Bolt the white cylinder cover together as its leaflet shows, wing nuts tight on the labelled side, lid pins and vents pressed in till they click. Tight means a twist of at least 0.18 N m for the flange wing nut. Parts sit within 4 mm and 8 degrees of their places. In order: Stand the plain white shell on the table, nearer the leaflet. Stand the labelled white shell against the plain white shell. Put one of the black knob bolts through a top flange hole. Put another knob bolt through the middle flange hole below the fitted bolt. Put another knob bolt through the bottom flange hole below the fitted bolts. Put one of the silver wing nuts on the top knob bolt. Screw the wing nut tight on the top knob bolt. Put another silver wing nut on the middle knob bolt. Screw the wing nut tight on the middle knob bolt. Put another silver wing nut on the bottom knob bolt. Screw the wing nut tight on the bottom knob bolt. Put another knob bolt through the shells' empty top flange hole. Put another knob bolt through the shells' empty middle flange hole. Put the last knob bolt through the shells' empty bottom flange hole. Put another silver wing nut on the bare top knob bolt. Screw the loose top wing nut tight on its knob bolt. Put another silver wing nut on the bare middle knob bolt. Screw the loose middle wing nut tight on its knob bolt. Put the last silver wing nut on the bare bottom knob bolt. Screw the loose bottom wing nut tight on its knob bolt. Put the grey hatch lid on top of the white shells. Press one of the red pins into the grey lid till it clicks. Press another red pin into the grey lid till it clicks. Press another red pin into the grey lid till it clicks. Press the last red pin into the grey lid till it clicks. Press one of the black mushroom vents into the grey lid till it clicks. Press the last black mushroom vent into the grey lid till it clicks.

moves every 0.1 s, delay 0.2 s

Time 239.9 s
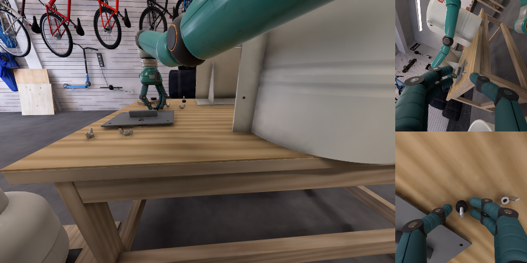C523 R454531389501600500560500580030t500476645i512523646m488523647e496485329 L391516251581499559522593471028t500524646i512478647m488479646e370464171 E466523

hold
Rm500500499
Rt500505500i500496500m500495500
R500501500i500495500
R500500500t500505500m500495500
R500499500t500505500i500495500m500494500
Rt500505500i500495500m500495500
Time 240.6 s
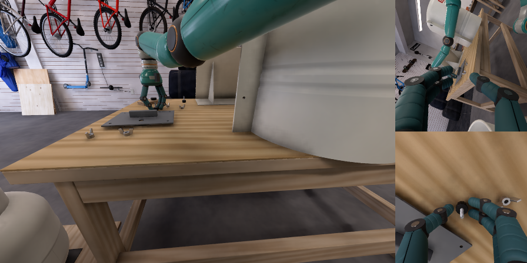C523 R454532389500600500560500580023t500479646i512519647m488519647e496486329 L391516251581499559522593471028t500524646i512478647m488479646e370464171 E466523

Rt500505500i500495500m500495500
Rt500501500i500495500m500499500
Rt500502499i500499500m500498499
Rt500513495i500492497m500489496
Rt500524488i500484493m500481492
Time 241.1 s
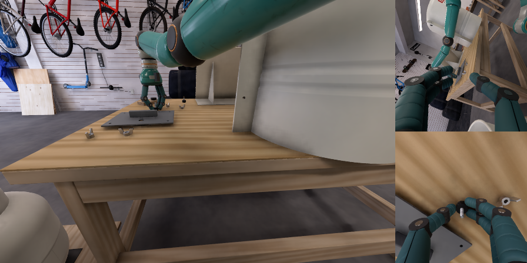C523 R454531389501600500560500580015t500483646i512514647m488516647e496485329 L391516251581499559522593471028t500524646i512478647m488479646e370464171 E466523

Ri500484492
R500498500t500522489i500483492m500481492
R500496500t500521490
R500491500
R500487500
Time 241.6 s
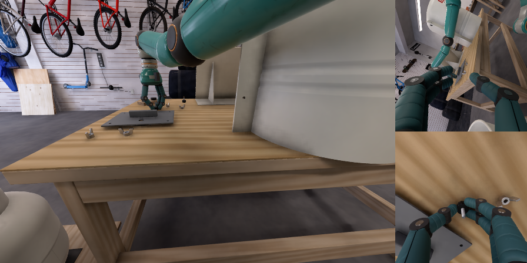C523 R454531389501600500560500580011t500486645i512513646m488514647e496485329 L391516251581499559522593471028t500524646i512478647m488479646e370464171 E466523

R500482500
R500479500
R500481500
R500487500
R500493500
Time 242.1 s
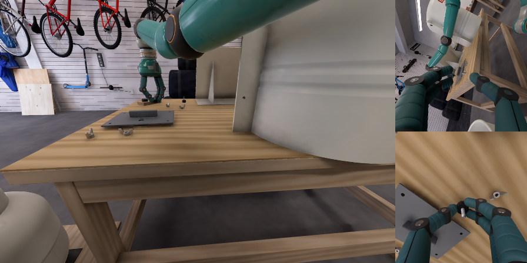C523 R454522389500600500560500580011t500486645i512513646m488514647e496481330 L391516251581499559522593471028t500524646i512478647m488479646e370464171 E466523

hold
hold
R497497500503498499500
R492492499505494497500
R487486497509490495500
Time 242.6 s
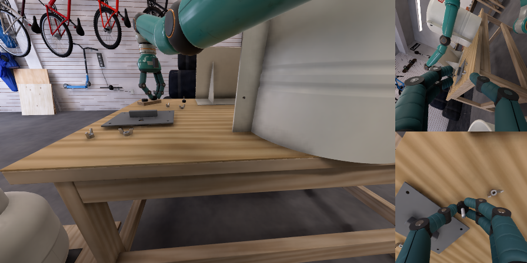C523 R454519389501600500560499580011t500486645i512513646m488514647e496479330 L391516251581499559522593471028t500524646i512478647m488479646e370464171 E466523

R482480495513486494500
R478475493516481492500
R475473490518478490500
R475473487520478489500
R476475485520478489500
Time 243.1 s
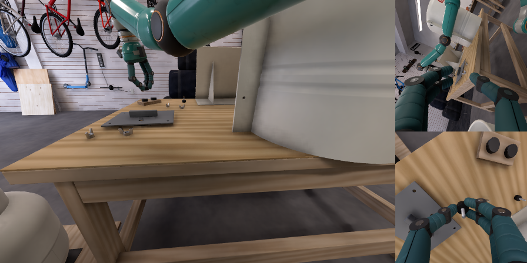C523 R445509387509596525535473590011t500486645i512513646m488514647e490481326 L391516251581499559522593471028t500524646i512478647m488479646e370464171 E466523

R477477483520477490500
R478478481520477490500
R479480478520477489500t500522489i500482492m500480491
R480481475520477489500t500523488i500481491m500479490
R481484473519478490500t500525487i500480490m500478489
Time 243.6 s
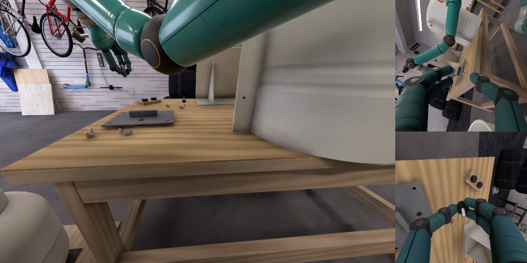C523 R431495378507577564488437577011t500486645i512513646m488514647e486489319 L391516251581499559522593471028t500524646i512478647m488479646e370464171 E466523

R482485470520478490500t500526486i500479490m500477489
R484487468520478489500t500527485i500478489m500476488e512514503
R485489466520477489500
R485490464519477490500t500528484i500477489m500475488
R486492462519478490500
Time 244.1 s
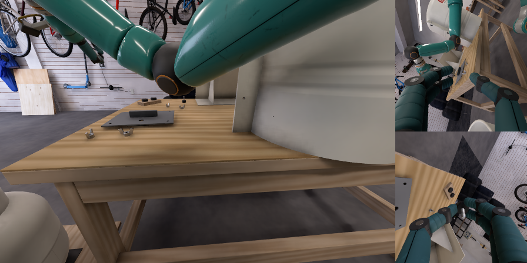C523 R421486362486547587448421534010t500486645i512513646m488514646e490499318 L391516251581499559522593471028t500524646i512478647m488479646e370464171 E466523

R487493458520477489500
R488494456520477489500
R489496453520477489500e511501508
R490498452519478490500e510498509
R491499450519478490500
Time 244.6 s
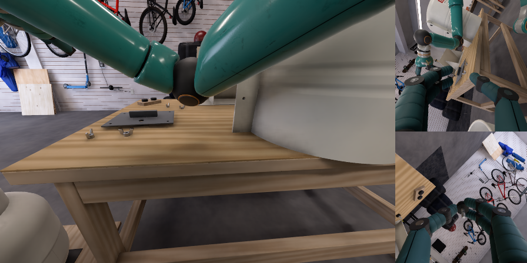C523 R413481338453519586430432477010t500486645i512513646m488514646e497505321 L391517251581499559522593471028t500524646i512478647m488479646e370464171 E466523

R491500448519478490500
R492501447519478490500
R493502447518479490500e500491506
R495503454515482492500e497489505
R496503461512485493500
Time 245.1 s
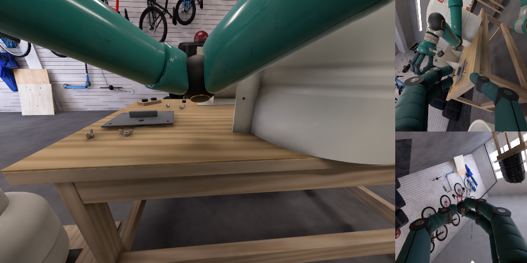C523 R408481309423502563441463429010t500486645i512513646m488514646e501503324 L391517251581499559522593471028t500524646i512478647m488479646e370464172 E466523

R497502472509490495500
R498501483506494497500
R499501492
R500500498500498499500
R500500500
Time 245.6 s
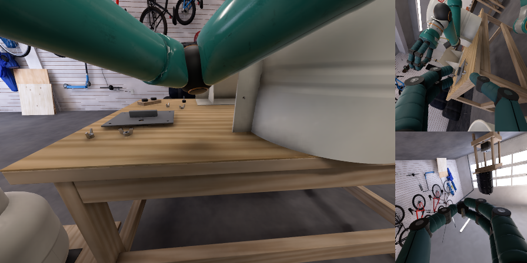C523 R406482292411500546454483413010t500486645i512513646m488514646e499499325 L391516251581499559522593471028t500524646i512478647m488479646e370464171 E466523

R500500501500500500500
hold
R500500499 L500498500t500503500i500496500m500495501
R499500494 L500488500t500506500i500494500m500493501
R497500487 L500477500m500494500
R495500476 L501472500
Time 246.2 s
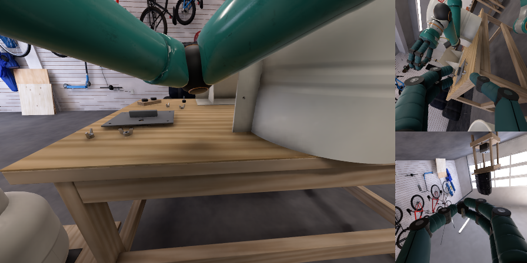C523 R406482291411500545455483412010t500486645i512513646m488514646e499499326 L391516251581499559522593471030t500524646i512477647m488478646e370463171 E466523

R493500465 L500474499
R492499456e469500468 L500484499
R491500450e467498462
R491500453e472499462
R492501461e479499467
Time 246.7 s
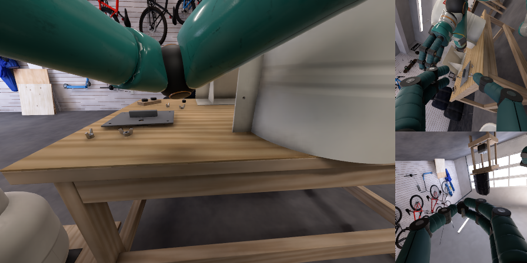C523 R403482276411500545455483412010t500486645i512513646m488514646e488500315 L391504251581499559522593471040t500529646i512472647m488472646e372454169 E466523

R495500473e486499477
R497500483
R498500492
hold
hold
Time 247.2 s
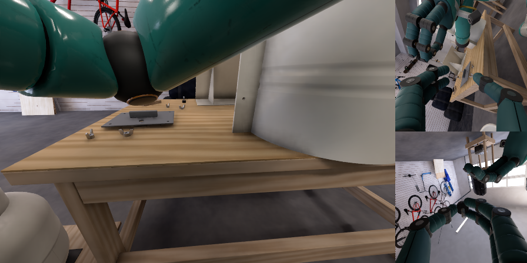C523 R400482257411500546455483412010t500486645i512513646m488514646e477500299 L391504251581499559522593471040t500529646i512472647m488472646e372455169 E466523

B500500499
B499500494
B497501486
B495502475
Rt500528485i500476488 B493502464
B492503455
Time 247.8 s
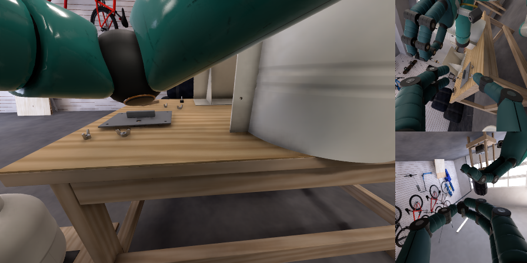C523 R400482257411500545455483412010t500486645i512513646m488514646e477500298 L391504251581499559522593471040t500529646i512472647m488472646e372455169 E466523

B490504447
B489504439
B488505433
B487505428
B486505426
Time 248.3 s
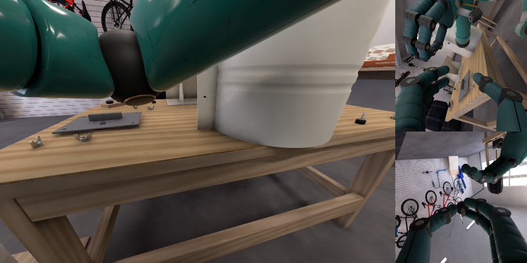C523 R400482257411500545455483412010t500486645i512513646m488514646e477500299 L391504251581499559522593471040t500529646i512472647m488472646e372455169 E466523

B486505422
B486506421
B486506423
B486505425
B487505428
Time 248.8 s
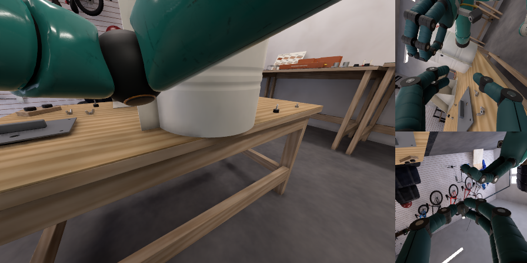C523 R400482257411500545455483412010t500486645i512513646m488514646e477500299 L391504251581499559522593471040t500529646i512472647m488472646e372455169 E466523

B488505434
B489504439
B490504446
B491503456
B493502464
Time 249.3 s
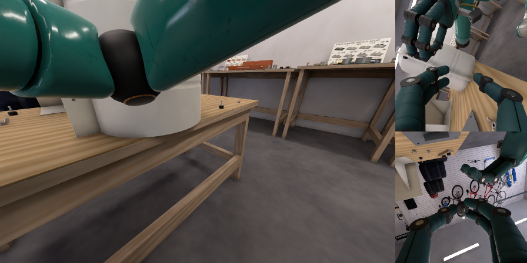C523 R400482257411500545455483412010t500486645i512513646m488514646e477500299 L391504251581499559522593471040t500529646i512472647m488472646e372455169 E466523

B495501474
B497501484
hold
hold
hold
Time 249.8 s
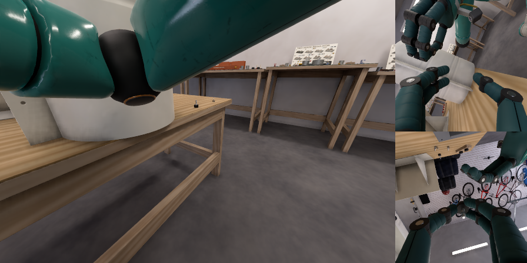C523 R400482257411500545455483412010t500486645i512513646m488514646e477500299 L391504251581499559522593471040t500529646i512472647m488472646e372455169 E466523

hold
E503500
E521500
E551500
E583500
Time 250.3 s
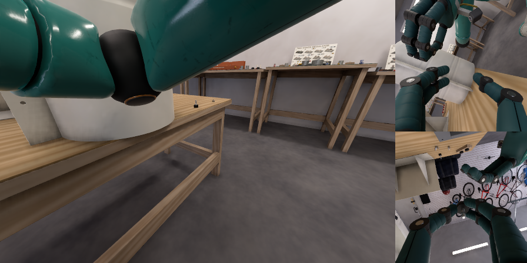C523 R400482258411500546454483413010t500486645i512513646m488514646e478500299 L391504252581499558522593471040t500529646i512472647m488472646e372455170 E466523

E602500
E601500
E579500
hold
hold
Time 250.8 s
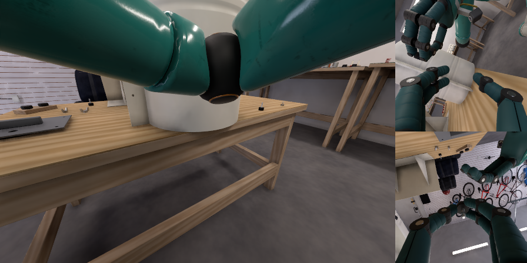C523 R425482298440500580421483441010t500486645i512513646m488514646e512500301 L414504297599499517507593464040t500529646i512472647m488472646e361455232 E492523

hold
hold
hold
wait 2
Rt500527486m500474487 L501498506497498499500
L502494513493495498500
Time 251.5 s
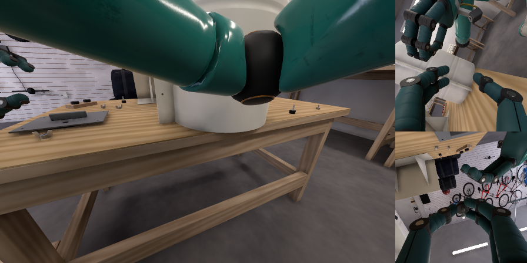C523 R433482306450500586415483450010t500486645i512513646m488514646e521500299 L423504306600499506503593463040t500529646i512472647m488472646e363455247 E498523

L503490523488492496500
R500500501 L503486532483489494500
R500501504498499498500 L503483539478486491500
R501502508496499495500 L502481543474484489500
R502504516494497492500 L500481543473485487500
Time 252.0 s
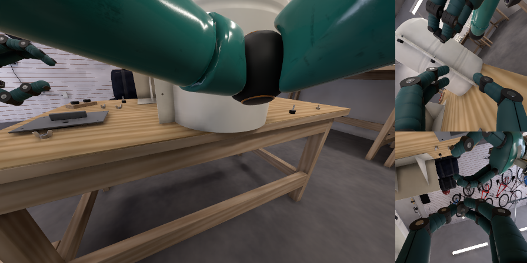C523 R433482307450501586415483450010t500486645i512513646m488513646e521500300 L424499319598495520516582445040t500529646i512472647m488472646e363456248 E498523

R503506524491495489500 L497482541473485486500
R504508532488491487500 L495485538474486484500
R505510539486488487500 L494485536474487483500
R506511542486486491500e537492517 L492487534475488482500
R506511542487484494500 L491489532475488480500
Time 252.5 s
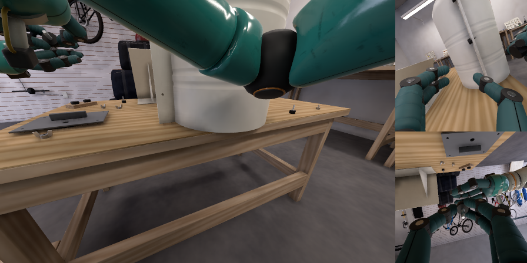C523 R435486319443525578418491443010t500486645i512513646m488513646e528498304 L423489342586488550551538422040t500530646i512472647m488472646e363457250 E498523

R505510538490485498500 L490491529476489479500
R504509531492488501500 L489492527476490478500
R503507522495492502500 L489494525477491477500
R502504513497495502500 L489496522478491477500
R502502506 L488498521478491477500
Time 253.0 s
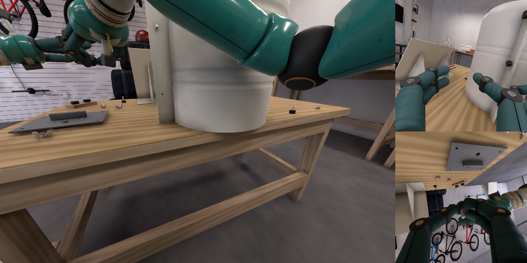C523 R437492339428542556434483427010t500486645i512512646m488513646e547496311 L417484359568486572568478431040t500530646i512472647m488472646e363458252 E498523

R501500502 L488498519478492476500
R500500500 L488500517479493475500
L489502515480493475500
L490504514480493475500
L491505512480494474500
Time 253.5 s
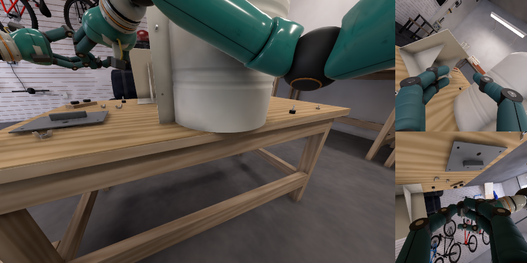C523 R437493341426542553436481425010t500486645i512512646m488513646e550496311 L410483371551491586553425461040t500530646i512472647m488472646e364459253 E498523

L491506511481494474500e502498504
L492507509481493474500
L493508507482494473500
L494509506482494473500
L494510505482494473500
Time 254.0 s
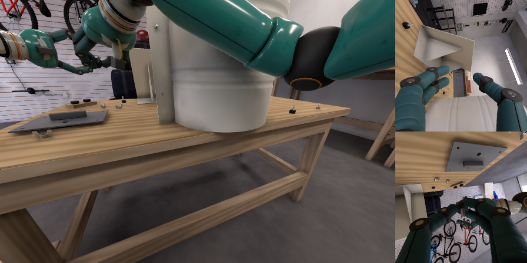C523 R437493341426542553436481425010t500486645i512512646m488513646e550496311 L405487377538502592509400498040t500530646i512472647m488472646e364459255 E498523

L496510504482495473500
L497511503482495472500
L499511501483495472500
L500511500482495472500
L501511499483495474500
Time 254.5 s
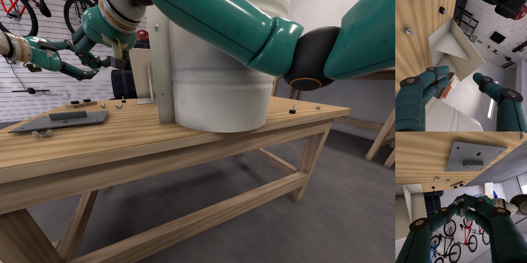C523 R437492341426542553436481425010t500486645i512512646m488513646e550496311 L402493379533515593456415529040t500530646i512472647m488472646e364460256 E498523

L501508498487496481500
L501506498491498487500
Re500499500 L502504499494498489500e498514498
Re501499500 L502504499494499489500e497524496
L501504499493499489500e498523496
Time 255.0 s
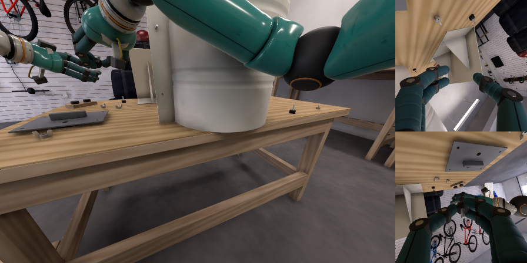C523 R437492341426542553436481425010t500486645i512512646m488513646e550496311 L403498378534524591426447542040t500530646i512472647m488472646e364462256 E498523

L502505497490497485500e499516497
L506507496486496478500e500511500
L508509494483496473500e500509499
L508509493482496472500e500508499
L509507492482497472500e500507499
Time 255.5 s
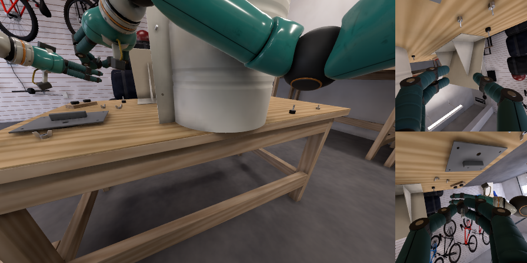C523 R437493341426542553436481425010t500486645i512512646m488513646e550496311 L405502377539531587412483545040t500530646i512472647m488472646e363471254 E498523

L510507491482497472500e500507499
L510505490482497473500
L510505489481498473500
L511503489481499473500
L511502488481499473500
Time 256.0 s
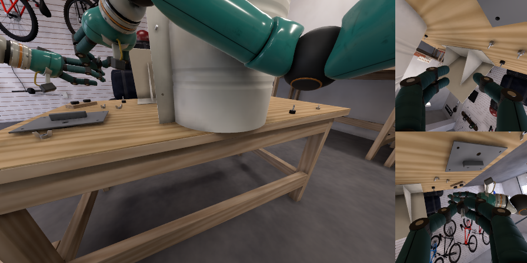C523 R437493341426542553436481425010t500486645i512512646m488513646e550496311 L410506371551535578417545534040t500530646i512472647m488472646e363475253 E498523

L511501486480500474500
L511499485480500474500
L511498485480501474500
L510497484480502474500
L509495483479503474500
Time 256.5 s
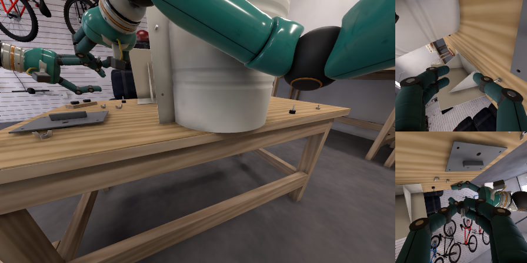C523 R437493341426542553436481425010t500486645i512512646m488513646e550496311 L417506364568532566453588507040t500530646i512472647m488472646e363478252 E498523

L509494482479504475500
L507493480479505475500
L505492479479506475500
L504490478479507476500
L503490477479508477500e500508496
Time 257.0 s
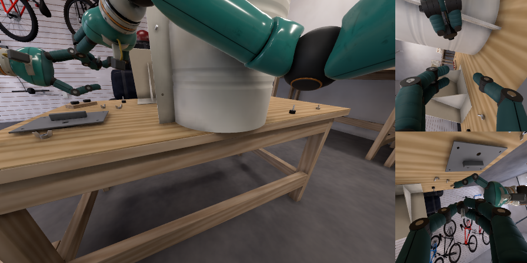C523 R437493341426542553436481425010t500486645i512512646m488513646e550496311 L422502353584517551499595470040t500530646i512472647m488472646e363481250 E498523

L501490478480509479500e500507496
L499492480483509481500
L499493485488507486500
L499496490492504491500
L499498494496502495500
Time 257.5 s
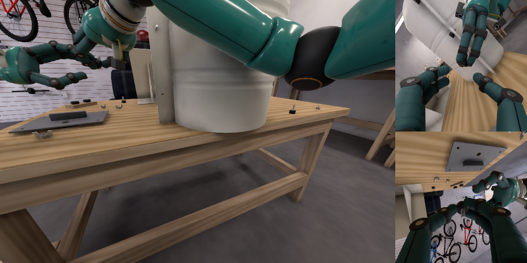C523 R437493341426542553436481425010t500486645i512512646m488513646e550496311 L423497341593496536527573437040t500530646i512472647m488472646e363483248 E498523

hold
L500500500500501500500
hold
hold
L503501502499499500500t500498500i500502500m500501500
